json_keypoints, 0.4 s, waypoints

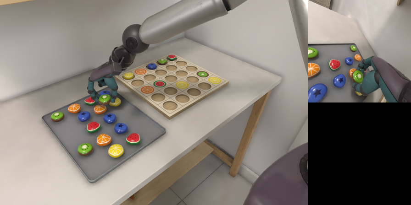R 626 258 815, 1 0 -100, 68 73 1, 36, tips 15 20 124, 24 71 126, 6 70 125, -10 42 57, -22 42 52. Camera 53 424 1256, 66 -41 -62, -53 -85 0
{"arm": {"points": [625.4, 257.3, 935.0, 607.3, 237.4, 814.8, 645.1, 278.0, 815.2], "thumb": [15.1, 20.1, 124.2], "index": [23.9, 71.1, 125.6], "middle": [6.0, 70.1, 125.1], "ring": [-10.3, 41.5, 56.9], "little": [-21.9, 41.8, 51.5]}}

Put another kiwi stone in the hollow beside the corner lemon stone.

{"arm": {"points": [681.6, 149.5, 934.1, 668.9, 134.4, 814.0, 695.7, 165.0, 814.2], "thumb": [15.9, 31.2, 122.4], "index": [23.1, 64.4, 124.4], "middle": [5.6, 64.9, 124.2], "ring": [-10.5, 41.7, 56.8], "little": [-21.8, 41.7, 50.6]}}
